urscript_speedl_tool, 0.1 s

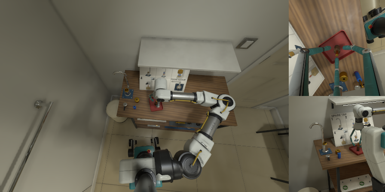R 99 887 342, 0 100 0, -81 0 -58, 48, tips 0 -30 199, 26 15 199, -26 15 200. Camera 947, 0 91 41, 100 0 0

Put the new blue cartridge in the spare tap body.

speedl(in_tool([-0.027, 0.064, -0.127, 0.02, -0.20, -0.09]), a=5)
rq_move(183)
set_thumb([0.000, 0.000, 0.000])
set_index([0.000, 0.000, 0.000])
set_middle([0.000, 0.000, 0.000])
